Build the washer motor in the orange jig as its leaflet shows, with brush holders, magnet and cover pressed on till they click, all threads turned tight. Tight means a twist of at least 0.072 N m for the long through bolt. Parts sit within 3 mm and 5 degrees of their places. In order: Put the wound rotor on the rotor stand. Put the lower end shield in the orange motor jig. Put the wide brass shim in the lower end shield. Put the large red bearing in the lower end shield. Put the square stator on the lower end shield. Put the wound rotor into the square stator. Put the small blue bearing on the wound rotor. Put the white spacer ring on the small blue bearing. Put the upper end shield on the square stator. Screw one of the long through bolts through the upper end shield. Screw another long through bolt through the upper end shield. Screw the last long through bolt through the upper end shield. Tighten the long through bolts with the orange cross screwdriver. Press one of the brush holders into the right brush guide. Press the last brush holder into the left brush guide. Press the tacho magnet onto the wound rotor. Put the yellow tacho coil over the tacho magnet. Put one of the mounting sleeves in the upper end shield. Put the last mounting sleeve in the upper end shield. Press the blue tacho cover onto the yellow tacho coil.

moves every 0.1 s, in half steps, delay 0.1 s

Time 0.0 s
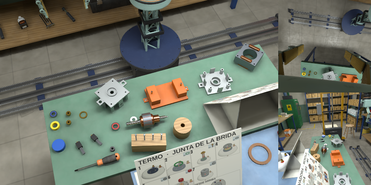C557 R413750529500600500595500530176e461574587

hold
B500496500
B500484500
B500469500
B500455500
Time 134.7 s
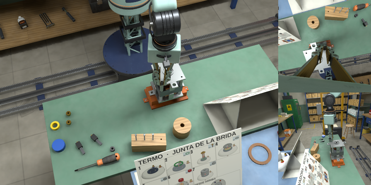C557 R523767440500600500400500506009e507602525

hold
hold
R500500500500522500500
R500500500500556500500
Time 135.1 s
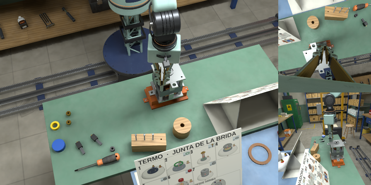C557 R523767440500600500401500511008e507602525

R500500500500578500500
R502500500500586500500
R502500500500586500500
R502500500500586500500
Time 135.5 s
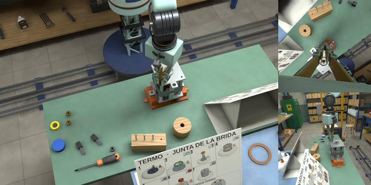C557 R523767440500600500419500559008e507602525

R502500500500586500500
R502500500500586500500
R502500500500586500500
R502500500500586500500
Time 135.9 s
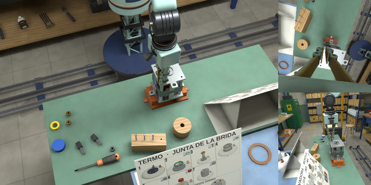C557 R523767441500600500468500595008e507602525

R502500500500586500500
R502500500500586500500
R502500500500586500500
R502500500500586498500
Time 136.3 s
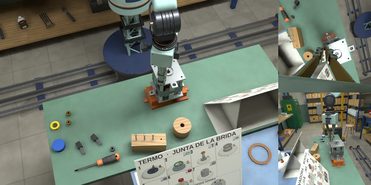C557 R523767441500600500530500595008e507602525

R502500500500586498500
R502500500500586500500
R502500500500586500500
R502500500500586500500
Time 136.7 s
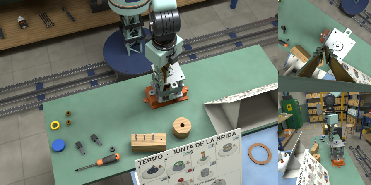C557 R523767441499600500584500554008e507602525

R502500500500586498500
R502500500500586500500
R502500500500586500500
R502500500500586500500
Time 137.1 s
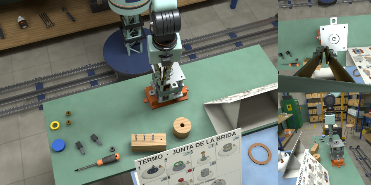C557 R523767441499600500600501494008e507602525

R500500500500586498500
R500500500498586498500
R500500500500586500500
R502500500500586500500
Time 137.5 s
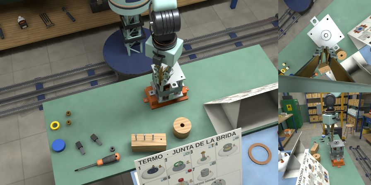C557 R523767441500600499582500443008e507602526

R502500500500586500500
R500500500500586498500
R500500500500586498500
R500500500500586498500
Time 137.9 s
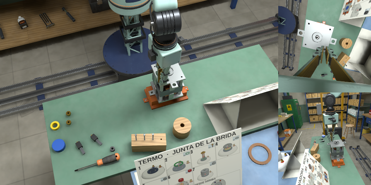C557 R523767441500600500534500406008e507602525

R500500500500586502500
R500500500500586500500
R500500500500586500500
R500500500498586498500
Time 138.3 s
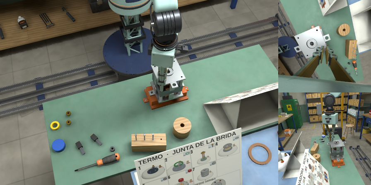C557 R524767441499600500473500404008e507602525

R500500500500586500500
R500498500500586500500
R500498500500586500500
R500498500500578500500
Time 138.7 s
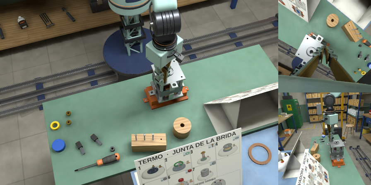C557 R523767440500600500422500438008e507602525

R500498500500548500500
hold
R500498500500502500500
hold
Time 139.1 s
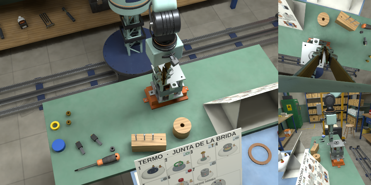C557 R523767440500600500407500463008e507602525

R500498500500500500510
R500498500500500500507
hold
hold
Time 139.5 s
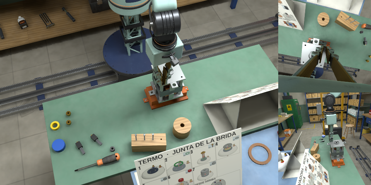C557 R523767440500600500407500463016e507602525

R500502500500492500500
R500502500500462500500
R500500500500430500500
R500500500500416500500
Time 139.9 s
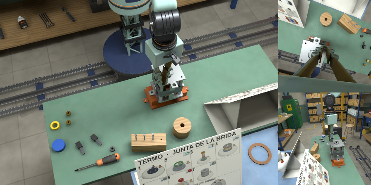C557 R523767440500600500415500447015e507602525

R500500502500414500500
R500500500500414500500
R500500500500414500500
R500500500500414500500
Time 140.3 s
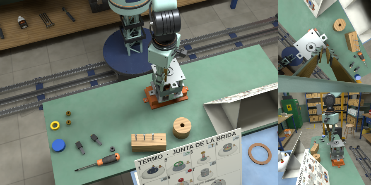C557 R524767440500600500462500408015e507602525

R500500500500414500500
R500500500500412500500
R500500500500414500500
R500500500500414500500
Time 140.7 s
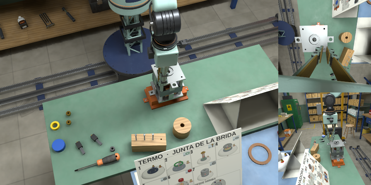C557 R524767441500600500523500403015e507602525

R500500500500414500500
R500500500500414500500
R500500500500414500500
R500500500500414500500
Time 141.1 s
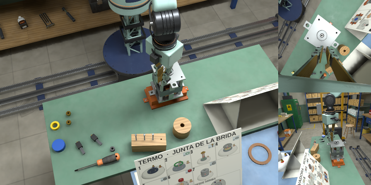C557 R524767441500600500580500440015e507602525

R500500500500414500500
R500500500500414500500
R500500500500414500500
R500500500500414500500
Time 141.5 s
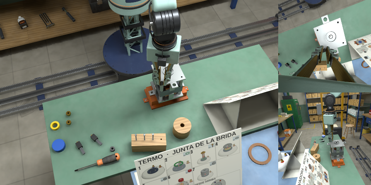C557 R524767441500600500600500491015e507602525

R500500500500414500500
R500500500500414500500
R500500500500414500500
R500500500500414500500
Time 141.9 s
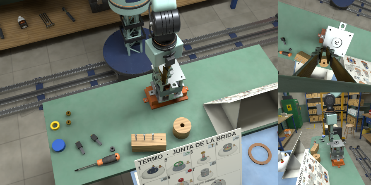C557 R524767441500600500586500550015e507602525

R500500500500414500500
R500500500500414500500
R500500500498414500500
R500500500498414500500
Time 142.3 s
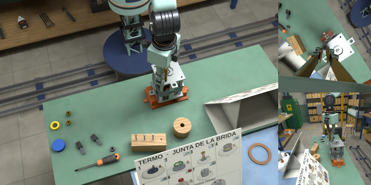C557 R524767441500600500534500594015e507602525

R500500500500414500500
R500502500500414500500
R500500500500414500500
R500500500500414500500
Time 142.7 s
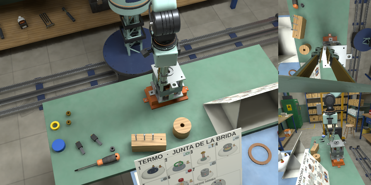C557 R524767441500600500480500598015e507602525

R500500498500414500500
R500500500500414500500
R500500500500414500500
R500500500500414500500
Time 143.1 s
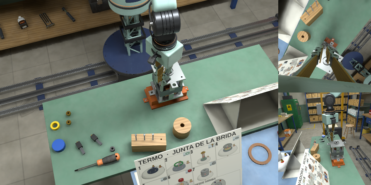C557 R524767441500600500426500568015e507602525

R500500500500414500500
R500500500500414500500
R500500500500436500500
R500502500500468500500
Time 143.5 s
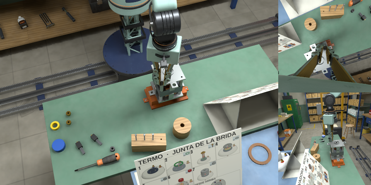C557 R524767441500600500401500513015e507602525

hold
R500500500
R500500500500502500485
hold
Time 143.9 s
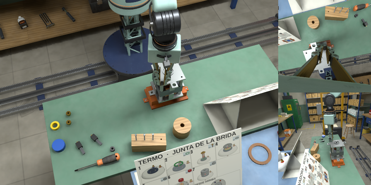C557 R524767441500600500400500506015e507602525

hold
hold
hold
R500500500500522500500
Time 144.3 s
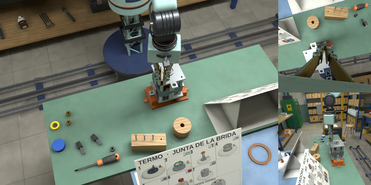C557 R523767441500600500400500506008e507602525

R500500500500556500500
R500500500500580500500
R500500500500586500500
R502500500500586500500
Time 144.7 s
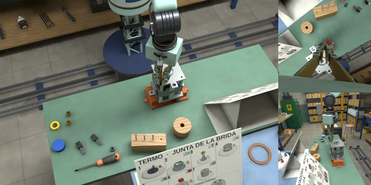C557 R523767441500600500415500552008e507602525

R502500500500586500500
R502500500500586500500
R500500500500586500500
R500500500500586500500
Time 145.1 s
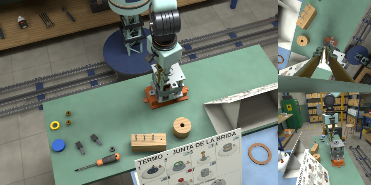C557 R523767441500600500461500592008e507602525

R500500500500586500500
R502500500500586500500
R502500500500586500500
R502500500500586500500
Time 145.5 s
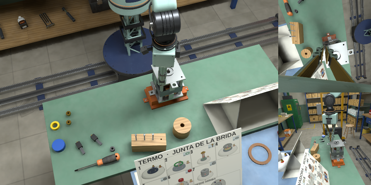C557 R523767441500600500515500599008e507602525

R500500500500584500500
R500500500500586500500
R500500500498586500500
R502500500498586500500
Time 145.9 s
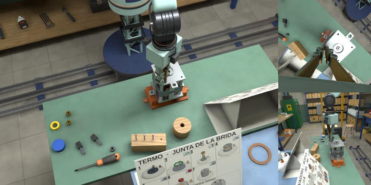C557 R523767441500600500570500572008e507602525

R502500500500586500500
R502500500502586498500
R500500500500586498500
R500500500498586498500
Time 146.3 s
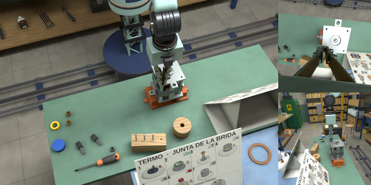C557 R523767441500600500599500510008e507602525

R500500500500586500500
R502500500502586500500
R502500500502586500500
R500500500498586500500
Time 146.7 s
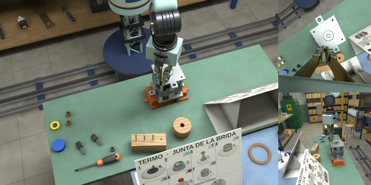C557 R523767441499600500590501457008e507602525

R500500500498586498500
R500500500500586498500
R502500500500586498500
R502500500500586500500
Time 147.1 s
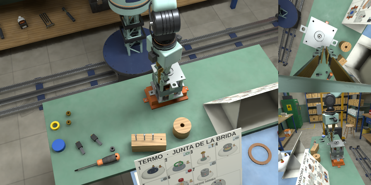C557 R523767441500600500549500413008e507602525

R502500500500586500500
R500500500500586500500
R500500500500586498500
R500500500500586500500
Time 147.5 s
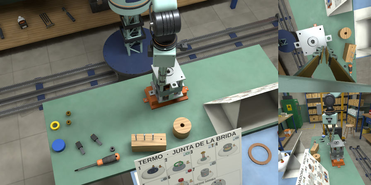C557 R523767441500600500488500401008e507602525

R500500500500586500500
R502498500500586500500
R502498500498586500500
R502498500500586500500
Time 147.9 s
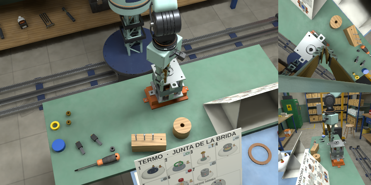C557 R523767441500600500433500426008e507602525

R500498500500578500500
R500498500500548500500
hold
R500498500500502500500
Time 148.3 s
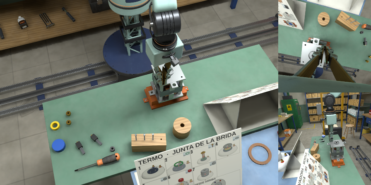C557 R523767441500600500407500463008e507602525

hold
R500498500500500500510
R502498500500500500507
hold
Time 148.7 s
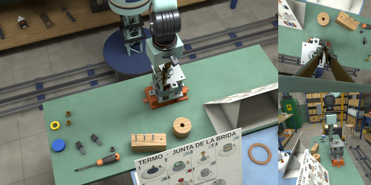C557 R523767441500600500407500463008e507602525

hold
R500502500500492500500
R498502500500462500500
R498500500500432500500
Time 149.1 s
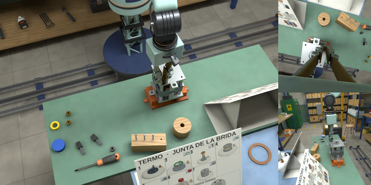C557 R524767440500600500409500459015e507602525

R500500500500414500500
R500500500500412500500
R500500500500414500500
R500500500500414500500
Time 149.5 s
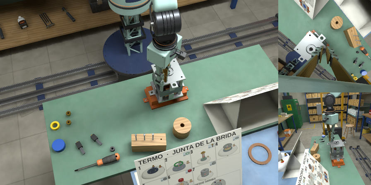C557 R524767441500600500448500414015e507602525

R500500500500414500500
R500500500500414500500
R500500500500414500500
R500500500500414500500
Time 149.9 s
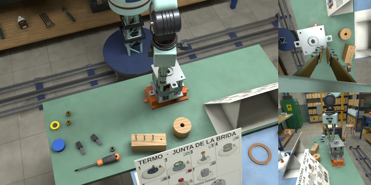C557 R524767441500600500507500400015e507602525

R500500500500414500500
R500500500500414500500
R500500500500414500500
R500500500500414500500
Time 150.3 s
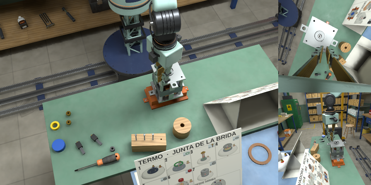C557 R524767440500600499564500423015e507602525

R500500500500414500500
R500500500500414500500
R500500500500414500500
R500500500500414500500
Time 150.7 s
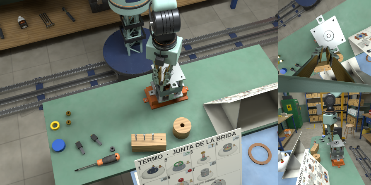C557 R524767441500600499599500483015e507602526

R500500500500414502500
R500500500500414502500
R500500500500414500500
R500500500500414500500
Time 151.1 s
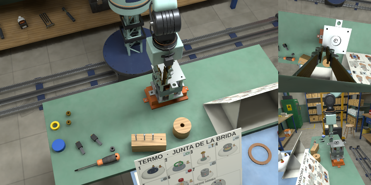C557 R524767440500600500590500543015e507602525

R500500500500414500500
R500500500500414500500
R498500500500414500500
R500500500500414500500
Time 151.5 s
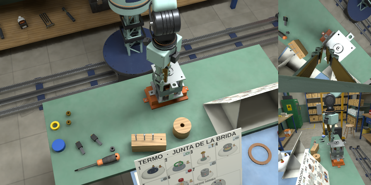C557 R524767440500600500554500584015e507602525

R500500500500414500500
R500500500500414500500
R500500500500414500500
R500500500500414500500
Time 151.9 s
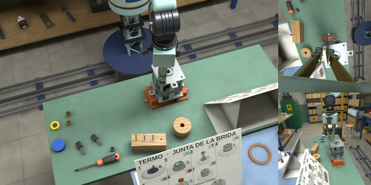C557 R523767441500600500495500600015e507602525

R500500500500414500500
R500500500500414500500
R500500500500414500500
R500500500500414500500
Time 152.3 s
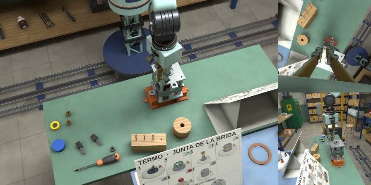C557 R524767441500600500438500578015e507602525

R500500500500414500500
R500500500500414500500
R500502500500414500500
R500500500500436500500
